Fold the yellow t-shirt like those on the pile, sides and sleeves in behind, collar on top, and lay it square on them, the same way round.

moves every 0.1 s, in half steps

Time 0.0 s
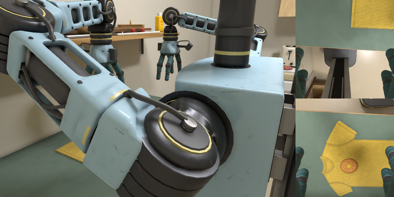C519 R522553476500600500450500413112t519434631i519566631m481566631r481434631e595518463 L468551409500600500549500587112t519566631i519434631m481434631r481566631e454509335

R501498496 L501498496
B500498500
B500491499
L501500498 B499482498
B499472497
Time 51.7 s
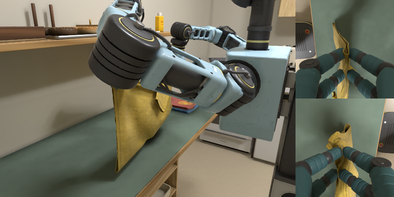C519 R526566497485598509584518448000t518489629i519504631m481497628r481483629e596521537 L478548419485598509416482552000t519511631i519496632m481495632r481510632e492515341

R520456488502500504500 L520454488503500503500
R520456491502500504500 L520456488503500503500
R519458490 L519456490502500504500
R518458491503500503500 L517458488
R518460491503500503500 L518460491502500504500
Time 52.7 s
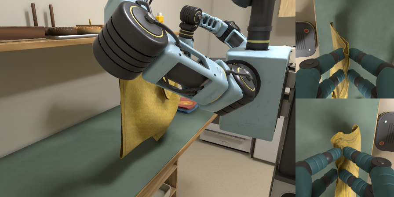C519 R532550493480597512583523449000t518489629i519504631m481497628r481483629e599515536 L484533416481597512417477551000t519511631i519496632m481495632r481510632e495511340

R515468491502500501500 L515468491
R513470493503500503500 L513470493
R513472493 L513472493502500501500
R512476494 L511476493502500501500
R511478496500500503500 L511478493
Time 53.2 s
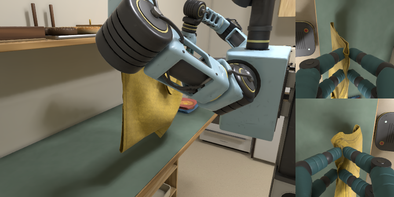C519 R535545491479597513583524449000t518489629i519504631m481497628r481483629e599513535 L487527414479597513418475551000t519511631i519496632m481495632r481510632e496509340

R509480495 L509480495502500501500
R509482495 L509482495
hold
L505492497
hold
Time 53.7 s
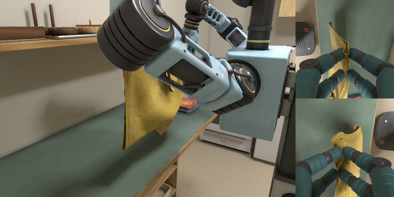C519 R536541491478597513582525449000t518489629i519504631m481497628r481483629e600512534 L488524414479597514418475551000t519511631i519496632m481495632r481510632e497508340

hold
hold
hold
hold
R499504502502500501500 L499504502500500503500
R493508505 L493508505
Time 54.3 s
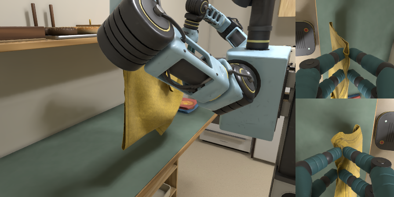C519 R536541491478597513582525449000t518489629i519504631m481497628r481483629e600512534 L488523414479597514418475551000t519511631i519496632m481495632r481510632e497508340

R491514508503500503500 L489514507502500504500
R487518510 L485518509
R483522512502500504500 L483522512502500504500
R481526513502500504500e500506503 L483524512502500504500
R480528515503500505500 L479526514503500505500
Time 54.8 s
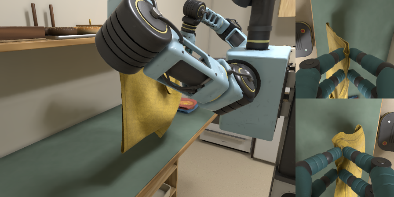C519 R533545493477596514582527450000t518489629i519504631m481497628r481483629e599513535 L485527416476596514419472551000t519511631i519496632m481495632r481510632e496510340

R477530515 L477530515
R476532517503500505500 L475532515503500505500
R473534517503500505500 L473534517503500505500
R472536518503500505500 L472536518503500505500
R472538518505500507500 L472538518503500505500
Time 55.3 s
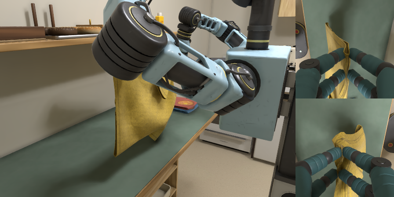C519 R528551496474595516581530450000t518489629i519504631m481497628r481483629e598515536 L480533419474595516419469550000t519511631i519496632m481495632r481510632e494512340

R471540520505500507500 L469540519505500507500
R470542522505502507500 L468542520505500507500
R467544522504500508500 L467542522505500507500
R465544521504500508500 L465542521505500507500
R464544522504500508500 L465544521505500507500e495508503
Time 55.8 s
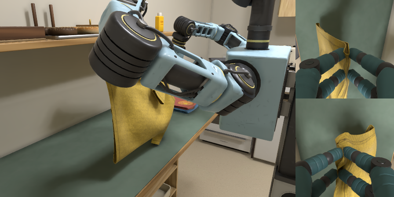C519 R521560500470594519580535451000t518491628i519504631m481497628r481483629e597519537 L473542423470594519421465550000t519511631i519496632m481495632r481510632e492515341

R464546522505500507500t501522488 L464544522505500507500e493508505
R465546523505500507500 L465546523504500508500
R465546523505500507500 L465546523504500508500
R464546525504500508500i500461468 L464546522504500508500
R464546525504500508500 L463546524506500508500
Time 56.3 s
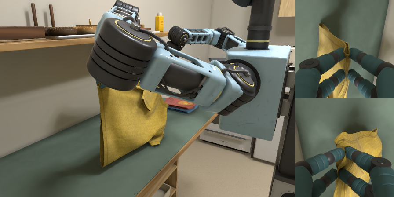C519 R514568504467592521578539452000t518493627i519505632m481497628r481483629e594523537 L466550427466592520422461549000t519511631i519496632m481495632r481510632e491517342

R463548524504500508500 L464546522506500508500
R464546522504500508500 L464546522505500507500
R464546522505500507500i500461467 L464544522505500507500
R465546523505500507500 L465544523505500507500
R465544523505500507500 L465544523504500508500
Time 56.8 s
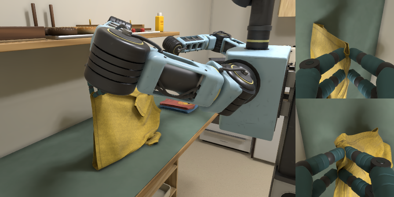C519 R505578510462590523576544453000t519493627i519505632m481497628r481483629e591527538 L457560432462590523424456547000t519511631i519496632m481495632r481510632e488520344

R467544522504500508500e484514497 L467542522504500508500
R467540522504500508500 L468542520505500507500
R468540520504500508500 L468540520505500507500
R471538520 L469538519505500507500
R472538518503500505500 L469536519505500507500e490504518
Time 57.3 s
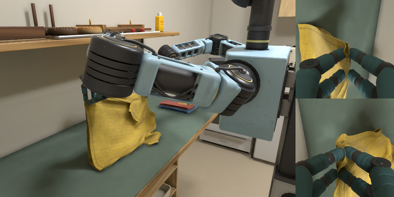C519 R498586514459587525574549454000t518493627i519505632m481497628r481483629e588530537 L451568437459587526426451546000t519511631i519496632m481495632r481511632e486522347

R472536518503500505500 L473536517503500505500
R473534517503500505500 L473532517503500505500
R476532517503500505500 L477530515503500505500
R479528514503500505500 L479528514503500505500
R481526513503500505500 L480526512503500505500
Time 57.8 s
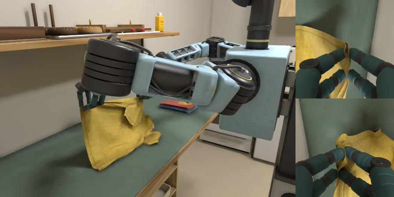C519 R493592517456586527573551455000t519493627i519505632m481497628r481483629e585533537 L446574440456586527427448545000t519511631i519496632m481495632r481511632e485523350

R483522512 L483522512
R486520511502500504500 L484520510502500504500
R488516508502500504500 L488516508
R492512506 L493512505
L496506502502500501500
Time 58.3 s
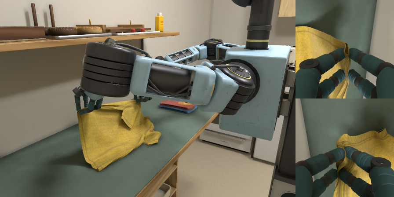C519 R490597519454584528572554456000t518493627i519505632m481497628r481483629e583535536 L442579442454584528429446545000t519511631i519496632m481495632r481511632e483525352

Rm500471475
hold
hold
L503498500
hold
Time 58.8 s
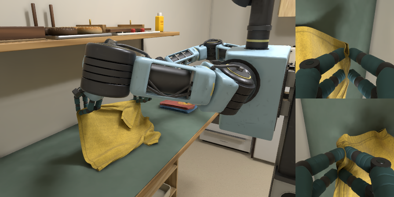C519 R489597520454584528572554456000t518493627i519505632m481497628r481483629e583536536 L441579442454584529429446545000t519511631i519496632m481495632r481511632e483525352

hold
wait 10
R505490497 L505490497
R508482496 L509482495
R512474494498500499500 L513474493498500499500
R516470493 L516468490
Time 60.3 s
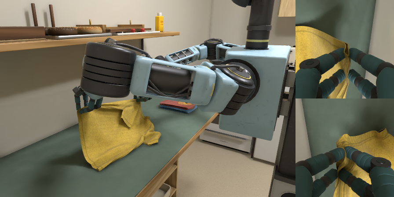C519 R490596519454584528572554456000t519493627i519505632m481497628r481483629e584535536 L442578442454584529429446544000t519511631i519496632m481495632r481511632e484524351

R518464491498500496500 L517464488497500497500
R519460490 L519460490498500496500
R521456486498500496500 L520458488498500496500
R524454486497500495500 L524454486497500495500
R525452485497500495500 L525450485497500495500
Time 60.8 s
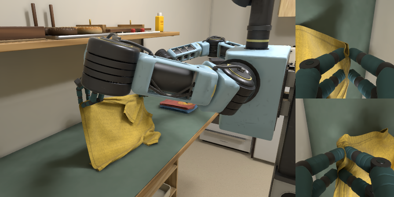C519 R493589517455585527573552455000t519493627i519505632m481497628r481483629e586532537 L445571440456585528428448545000t519511631i519496632m481495632r481511632e485523350

R530450483495500493500 L530448483497500495500
R532448482495502493500 L531448481495500493500
R534446481496500492500 L532446480495500493500e511478493
R535444479496500492500 L535444479494500492500
R536444478495500491500e511468496 L536442478494500492500
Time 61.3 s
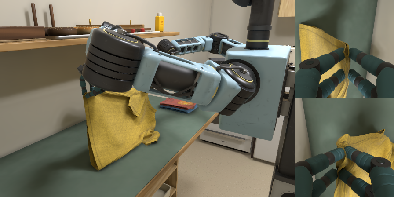C519 R498579514459588525575548454000t518493627i519505632m481497628r481483629e588528537 L450561437459588525426452547000t519511631i519496632m481495632r481511632e487519348

R537442476495500491500e511470496 L539442478495500491500
R540442476493500489500e511472496 L540442476495500491500
R541442474493500489500e511474496 L543444473493500489500
R544444474493500489500 L543442473493500489500
R546444473493500489500 L546442473492500488500
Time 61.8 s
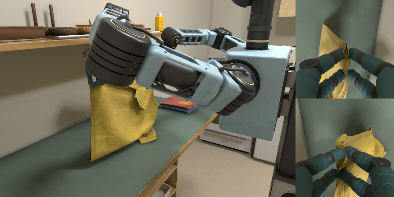C519 R507567509465591521578541452000t519493627i519505632m481497628r481483629e591522537 L459550432466591522423459548000t519511631i519496632m481495632r481510632e489516346

R547442471493500487500 L547442471492500488500
R550440471493500487500 L550440471492500488500
R551440469491500485500 L551440469490500487500
R552438468490500484500 L552438468490500484500
R555438467490500484500 L553438466490500484500
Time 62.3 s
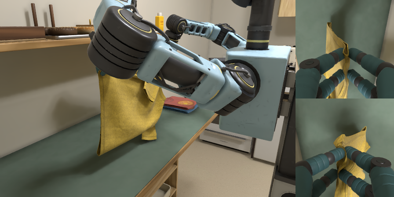C519 R516556503473595516581531450000t518493627i519505632m481497628r481483629e593518536 L468538426473595516420469550000t519511631i519496632m481495632r481510632e491512346

R556440466491500482500 L556440466490500484500
R556444466491500482500 L557444464488498483500e513474503
R557450464490500481500 L557450464488498483500e514474501
R557456464488500483500 L557456464488500483500
R557466464488500483500 L557464464488500483500
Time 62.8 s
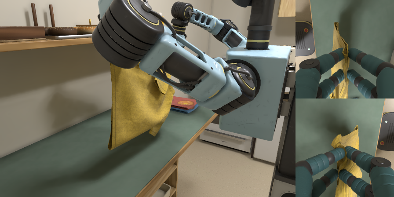C519 R527546496484598510584519448000t518493627i519505632m481497628r481483629e595514534 L479528419484598510417481552000t519511631i519496632m481495632r481510632e494508346

R556474466488500483500 L557472464490500484500
R556484466490500484500 L556484466490500484500
R556490466491500482500 L556490466490500484500
R556496466491500482500 L555496465490500484500
R556498466491500485500 L555498465490500484500e511496486
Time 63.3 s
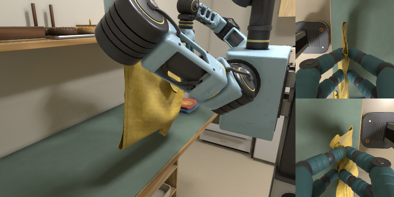C519 R537542490494600504585507448000t519493627i519505632m481497628r481483629e596512534 L489524413494600504415493553000t519511631i519496632m481495632r481510632e495507344

R555500467491500485500 L553500466491500485500e515494481
R554500469491500485500 L552500468491500485500e521490481
R552500470491500485500e513496500 L551500469491500485500e521488481
R550500471492502488500 L550500471492500488500e524488481
R546500473492500488500 L546498473492500488500e522488482
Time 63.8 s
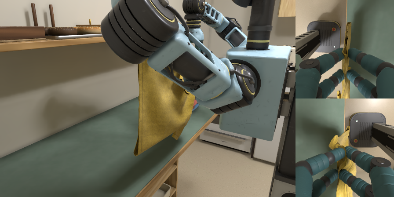C519 R547542484503600498585496448000t519493627i519505632m481497628r481483629e599512534 L499525407503600498415504553000t519511631i519496632m481495632r481510632e499505340

R543498473493500489500 L543498473493500489500e522490482
R540498476493500489500 L540498476493500489500e521490484
R536498478495500491500 L537500476495500491500e518492484
R534500481495500491500 L533500478495500491500e517492485
R530500483 L528500482e514494489
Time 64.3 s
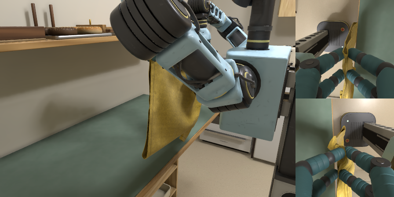C519 R555542479510599494585489448000t518493627i519505632m481497628r481483629e600511534 L507525402509599494416511553000t519511631i519496632m481495632r481510632e503503337

R520500488497500495500 L520498488497500495500
hold
hold
hold
hold
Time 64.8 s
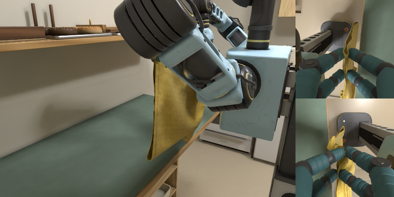C519 R557542478512599493584486448000t518493627i519505632m481497628r481483629e601511534 L509525400512599493416514553000t519511631i519496632m481495632r481510632e504503336

R503506500 L501506498
R504514498 L504514498
R504524498 L503524500e487518497
R503530500 L503530500e484522497
R502536501 L501536498
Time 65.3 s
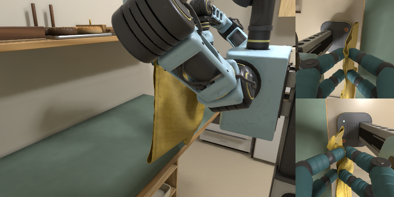C519 R557545477512599493584486448000t519493627i519505632m481497628r481483629e601512535 L509527400512599493416514553000t519511631i519496632m481495632r481510632e503505335

R502542501 L501542498
R503546500 L501546498
R504550498 L504548498
R504552498 L503552500
R503554500 L503554500
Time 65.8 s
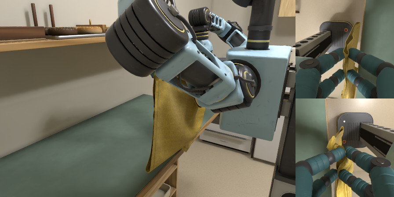C519 R557554477512599493584486448000t519493627i519505632m481497628r481483629e601516536 L509536400512599492416514553000t519511631i519496632m481495632r481510632e501509333

R503556500 L503556500
R503556500 L501556498
R503554500 L503554497
R503554500 L501552498
R503552500 L503550500
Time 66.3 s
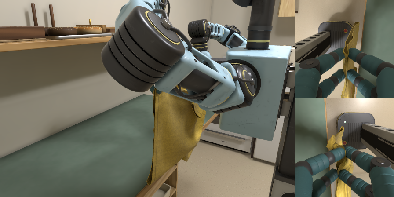C519 R557565477512599493584486448000t519493627i519505632m481497628r481483629e601520538 L509547400512599492416514552000t519511631i519496632m481495632r481510632e500515331

R503548500 L503548500
R503544500 L503544500
R503540500 L504540498
R503534500e500510503 L503532497
R503528500e502504501 L501526498
